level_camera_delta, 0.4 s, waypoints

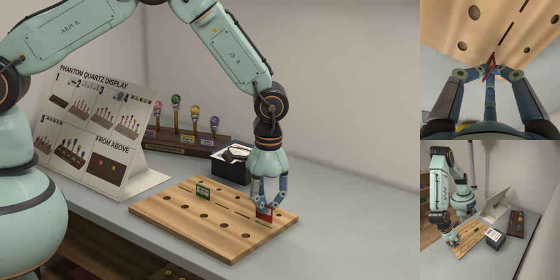R 131 619 1108, 0 100 0, 67 0 74, 1, tips 0 -10 146, 6 4 146, -6 4 147. Base. Camera 683, 0 38 92, 100 -1 0

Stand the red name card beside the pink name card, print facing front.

R485433528500501500543t500533477i466479465m536478464 B499500500
